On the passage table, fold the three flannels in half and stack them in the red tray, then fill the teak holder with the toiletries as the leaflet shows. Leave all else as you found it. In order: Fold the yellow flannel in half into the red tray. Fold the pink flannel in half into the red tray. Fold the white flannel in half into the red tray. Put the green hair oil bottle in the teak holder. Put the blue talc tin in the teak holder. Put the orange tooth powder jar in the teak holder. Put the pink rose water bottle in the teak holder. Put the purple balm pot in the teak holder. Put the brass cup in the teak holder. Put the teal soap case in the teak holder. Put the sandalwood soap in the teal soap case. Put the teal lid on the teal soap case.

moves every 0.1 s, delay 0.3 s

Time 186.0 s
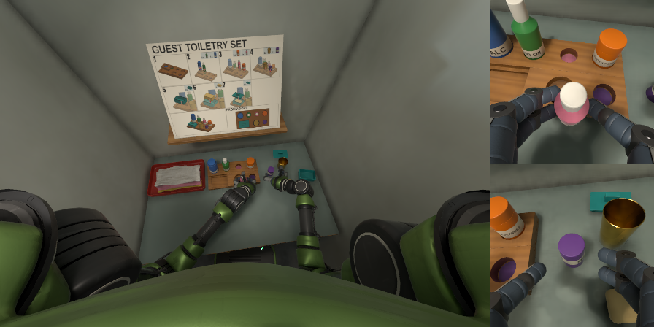C560 R539708350490569571599500514057t500462646i512536647m488536646e552655228 L496703341486572568598502518027t500523645i512479646m488477646e434655232 E500560

L493501531
L493501531
L494501530
L494502527
L495502524
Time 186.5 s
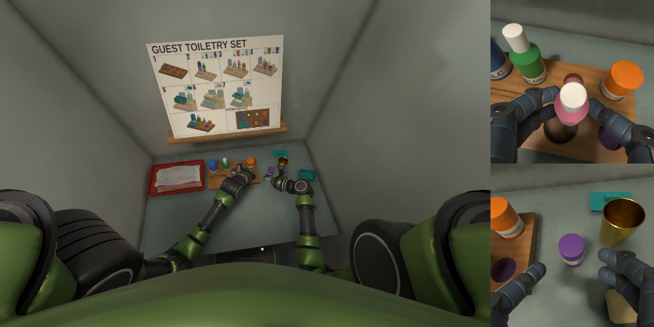C560 R539708350490569571599500514057t500462646i512536647m488536646e552655228 L492703356482572567597502524027t500523645i512479646m488477646e441656240 E500560

L496502518
L498501512
hold
L499499502
hold
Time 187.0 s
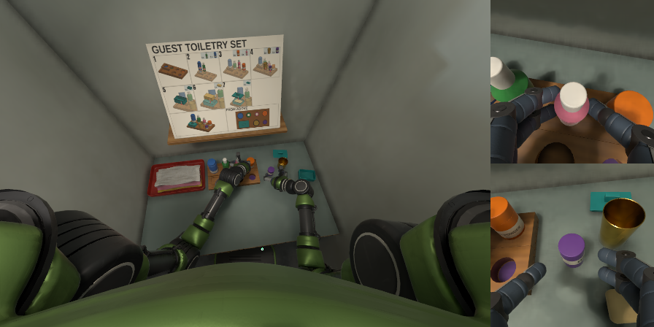C560 R539708350490569571599500514057t500462646i512536647m488536646e552655228 L490704367482572567597502524027t500523645i512479646m488477646e446656248 E500560

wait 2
L500500499
L500501500499500500500
L500503500
L499504500
L499505499
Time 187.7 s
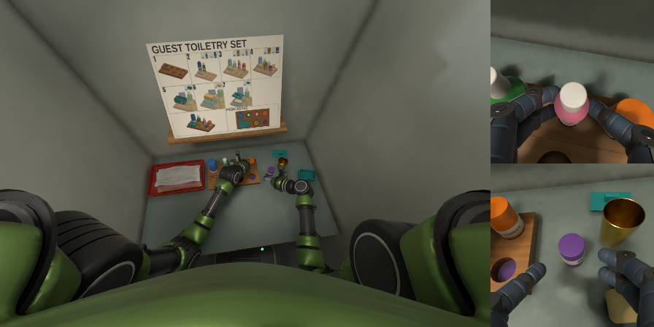C560 R539708350490569571599500514057t500462646i512536647m488536646e552655228 L490705369482572567597502524027t500523645i512479646m488477646e446656250 E500560

L499504499
L500503499
L500503499
L500503499
hold
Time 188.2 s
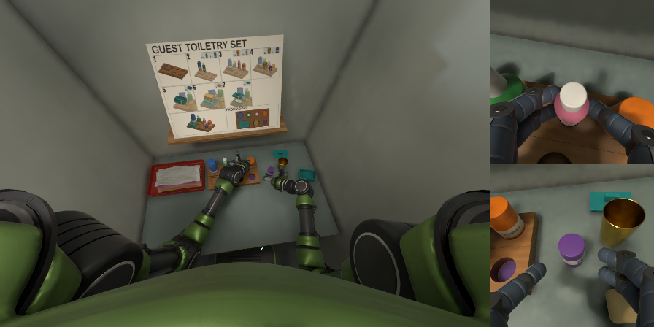C560 R539708350490569571599500514057t500462646i512536647m488536646e552655228 L489707369482573566597502524027t500523645i512479646m488477646e446656250 E500560

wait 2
L500500499
L500501499t500491498i500508497
L500502499
L500503499
L500504499
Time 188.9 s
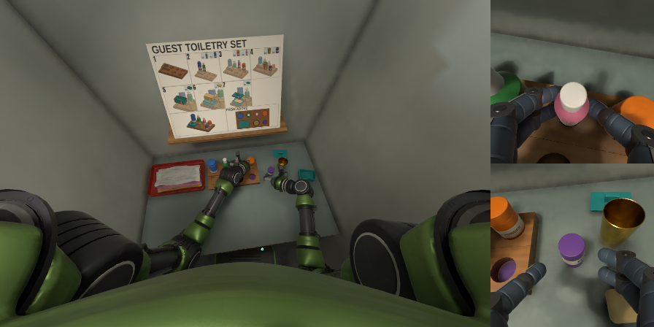C560 R539708350490569571599500514057t500462646i512536647m488536646e552655228 L489708369482573566597502524027t500523645i512479646m488477646e446656250 E500560

L499504499
L499503499
hold
L500501499
hold
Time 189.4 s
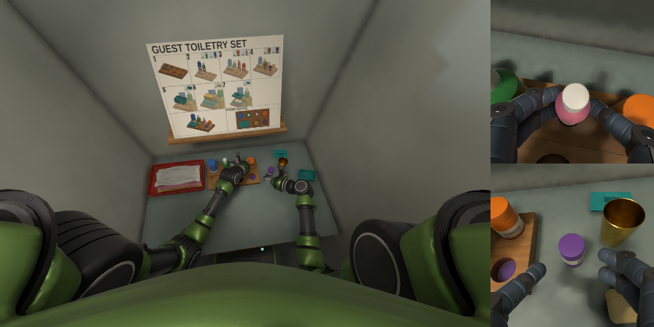C560 R539708350490569571599500514057t500462646i512536647m488536646e552655228 L489710369482573566597502524027t500523645i512480646m488477646e447656251 E500560

L500500499
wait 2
Lt500495499i500504499m500505499
Lt500499500i500501500m500501500
Lt500502500i500499500m500498500
Lt500503500i500497500m500497500
Lt500504500i500496500m500496500
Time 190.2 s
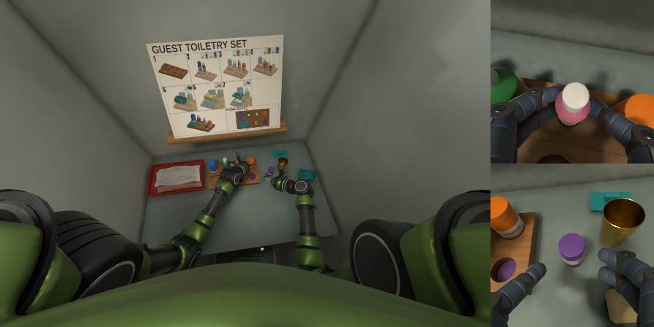C560 R539708350490569571599500514057t500462646i512536647m488536646e552655228 L489710370482573566597502524028t500524646i512480646m488477646e447656251 E500560

Lt500506500i500493500m500494500
Li500494500m500496500
Lt500503500
hold
Li500499500
hold
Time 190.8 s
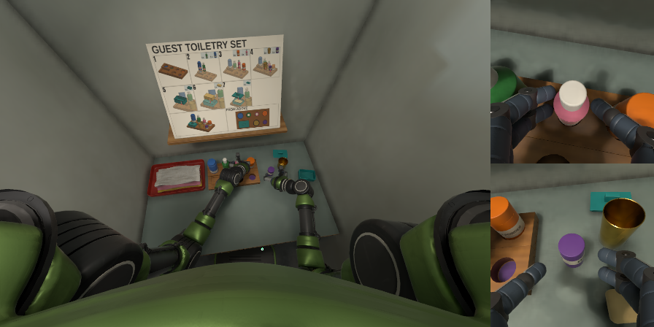C560 R539708350490569571599500514057t500462646i512536647m488536646e552655228 L489710369482573566597502524041t500530646i512473646m488471647e447656251 E500560

hold
L501495496
L502490492
L504483487
L505479483
L505479480
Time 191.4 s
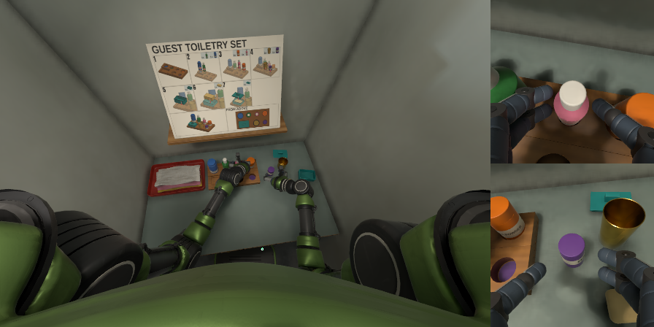C560 R539708350490569571599500514057t500462646i512536647m488536646e552655228 L490710369482573566597502524043t500531646i512471646m488470647e447656251 E500560

L503482479
L501487479499502501500
L497492479498504502500
L492494478497508503500
L487496477496511504500
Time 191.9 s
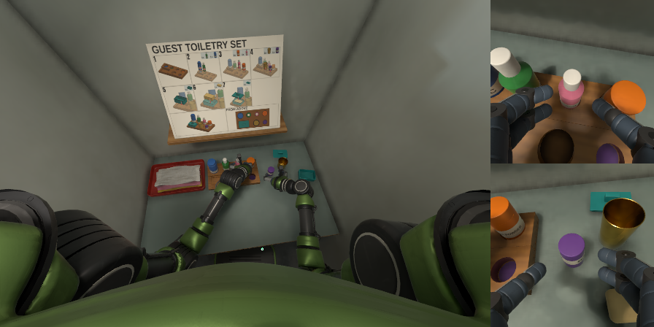C560 R539708350490569571599500514057t500462646i512536647m488536646e552655228 L491702362482573566597502524043t500531646i512471646m488470647e444656245 E500560

L482496476495515505500
L479496476494517507500
L476496475494519508500
L475497476494519508500
L474498477494520508500
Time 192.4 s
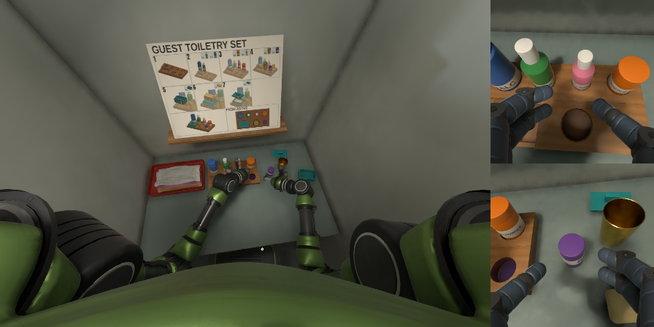C560 R539708350490569571599500514057t500462646i512536647m488536646e552655228 L487700352488575565599509509043t500531646i512471646m488470647e440656237 E500560

L473498479494519509500
L474498481495518509500
L475499482496517509500
L475500483497516509500
L474500485498515509500
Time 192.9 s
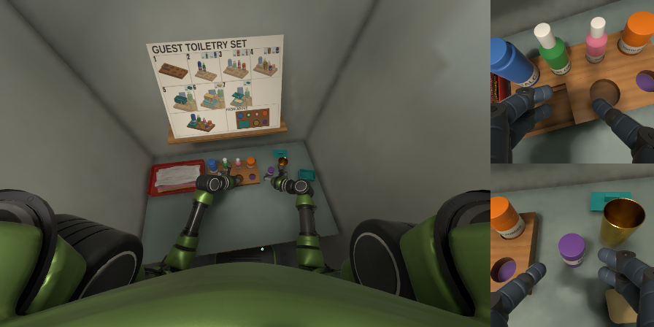C560 R540708350490569571599500514057t500462646i512536647m488536646e552655229 L476699343496580560595521479043t500531646i512471646m488470647e440655230 E500560

L473500486498514509500
L472501486498514510500
L471502486497514510500
L471502486497515510500
L470502487498515510500
